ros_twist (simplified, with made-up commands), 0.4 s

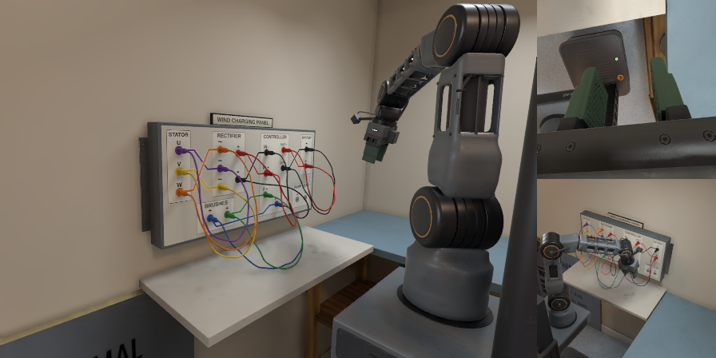R 338 -263 321, 26 -6 -96, 2 -100 7, 45. Base. Camera -62 615 378, 69 -71 -15, -72 -70 3

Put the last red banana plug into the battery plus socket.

twist: {linear: {x: -0.025, y: -0.001, z: -0.003}, angular: {x: 0.10, y: 0.03, z: 0.00}}
gripper: {position: 0.045}
cmd_vel: {linear: {x: 0.000, y: 0.000}, angular: {z: 0.000}}
